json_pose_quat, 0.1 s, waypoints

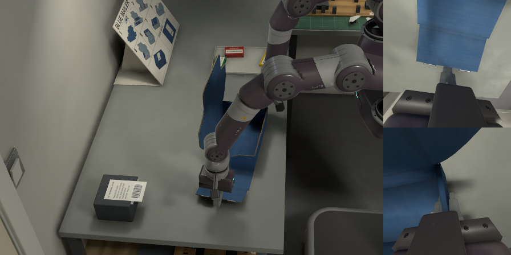R 494 -104 24, 47 -7 -88, -14 -99 0, 13. L 532 291 37, 2 2 -100, -99 13 -2, 0. Base. Camera 372 1323 1321, 15 -71 -68, -99 -14 -7
{"right": {"position": [0.494, -0.104, 0.024], "rotation": [0.018, 0.967, -0.068, 0.244], "gripper": 0.013}, "left": {"position": [0.532, 0.291, 0.037], "rotation": [0.013, -0.659, 0.752, -0.001], "gripper": 0.000}, "base": [0.000, 0.000, 0.000]}

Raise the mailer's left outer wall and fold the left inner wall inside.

{"right": {"position": [0.495, -0.103, 0.017], "rotation": [0.017, 0.965, -0.067, 0.252], "gripper": 0.009}, "left": {"position": [0.526, 0.258, 0.071], "rotation": [0.003, -0.656, 0.754, -0.002]}}
